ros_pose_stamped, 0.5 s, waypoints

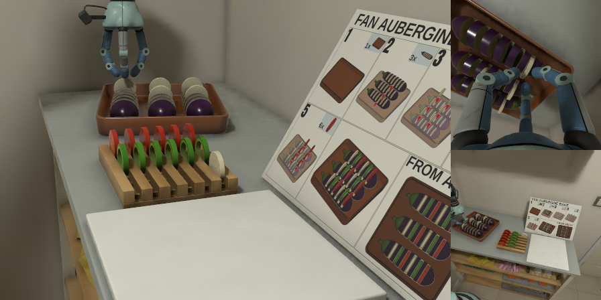R 494 284 90, -2 -11 -99, 23 97 -11, 24, tips 0 -20 147, 18 10 147, -18 10 147. Base. Camera 246 -970 346, 34 88 -33, 93 -36 2
pose: {position: {x: 0.4937, y: 0.2841, z: 0.0897}, orientation: {x: -0.114, y: -0.992, z: 0.055, w: 0.004}}
gripper: {position: 0.0244}
thumb: {thumb_x: 0.0000, thumb_y: -0.0200, thumb_z: 0.1467}
index: {index_x: 0.0177, index_y: 0.0101, index_z: 0.1469}
middle: {middle_x: -0.0176, middle_y: 0.0100, middle_z: 0.1470}
base: {forward: 0.0000, left: 0.0000, turn_left: 0.000}

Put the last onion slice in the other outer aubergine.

pose: {position: {x: 0.5118, y: 0.0816, z: 0.1049}, orientation: {x: -0.379, y: -0.925, z: 0.029, w: 0.011}}
gripper: {position: 0.0259}
index: {index_x: 0.0184, index_y: 0.0108, index_z: 0.1469}
middle: {middle_x: -0.0187, middle_y: 0.0100, middle_z: 0.1471}
